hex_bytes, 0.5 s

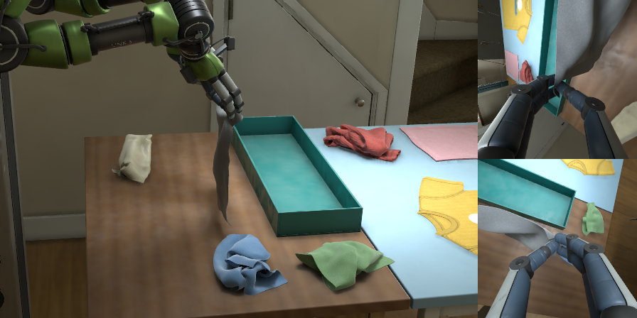R 2 510 1445, 52 85 10, 52 -23 -82, 0, tips 0 -6 146, 12 4 147, -12 5 147. L -36 511 1640, 61 79 11, -75 62 -24, 0, tips 0 6 146, 12 -4 147, -12 -3 148. Base. Camera 788, 1 39 92, 100 -4 0

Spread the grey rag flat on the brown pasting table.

800800800800800800FF7800800800800800800800800800800800800800800800FFF800800800800800800800800800800800800
